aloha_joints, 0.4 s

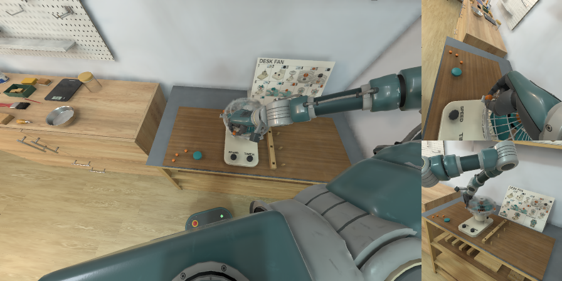R joints -48 114 14 128 37 -16 53, 419 -202 207, 5 3 -100, 77 64 6, 2, tips 15 35 124, 16 59 125, 6 45 63, -10 43 56, -22 42 50. Torso joints 839. Base. Head -14 60. Camera 116 -21 723, 48 -11 -87, -23 -97 0
[-0.841, 1.997, 0.237, 2.240, 0.652, -0.284, 0.917, 0.02, 0.015, 0.035, 0.124, 0.016, 0.059, 0.125, 0.006, 0.045, 0.063, -0.010, 0.043, 0.056, -0.022, 0.042, 0.050, 0.839, 0.000, 0.000, 0.000, -0.236, 1.052]

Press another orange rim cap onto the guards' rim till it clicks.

[-0.896, 1.982, 0.278, 2.231, 0.623, -0.294, 0.924, 0.00, 0.016, 0.047, 0.120, 0.018, 0.048, 0.121, 0.006, 0.045, 0.063, -0.010, 0.043, 0.056, -0.021, 0.041, 0.051, 0.839, 0.000, 0.000, 0.000, -0.235, 1.052]
